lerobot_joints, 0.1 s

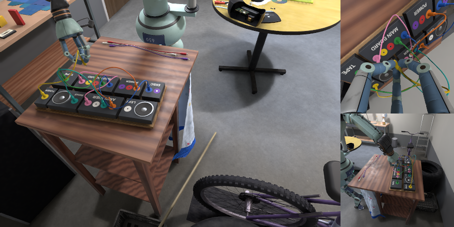R joints 17 28 81 35 53 -66, 608 -76 1016, 34 34 -88, 78 42 46, 8, tips 0 -13 144, 11 4 146, -11 4 145. Torso joints 245. Base. Camera 1146 456 1478, -60 -21 -77, -27 96 -5
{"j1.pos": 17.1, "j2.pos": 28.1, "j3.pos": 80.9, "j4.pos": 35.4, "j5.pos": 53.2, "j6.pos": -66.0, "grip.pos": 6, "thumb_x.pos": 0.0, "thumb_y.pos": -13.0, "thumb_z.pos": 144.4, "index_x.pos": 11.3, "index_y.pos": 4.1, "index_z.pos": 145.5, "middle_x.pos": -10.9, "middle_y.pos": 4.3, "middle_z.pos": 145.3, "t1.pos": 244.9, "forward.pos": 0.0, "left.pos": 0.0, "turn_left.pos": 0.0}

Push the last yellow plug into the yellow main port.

{"j1.pos": 19.1, "j2.pos": 31.6, "j3.pos": 81.6, "j4.pos": 43.8, "j5.pos": 51.8, "j6.pos": -84.2, "grip.pos": 0, "thumb_x.pos": 0.0, "thumb_y.pos": -10.9, "thumb_z.pos": 143.5, "index_x.pos": 2.3, "index_y.pos": 2.3, "index_z.pos": 141.6, "middle_x.pos": -2.6, "middle_y.pos": 1.6, "middle_z.pos": 141.4, "t1.pos": 244.9, "forward.pos": -0.1, "left.pos": 0.0, "turn_left.pos": 0.0}
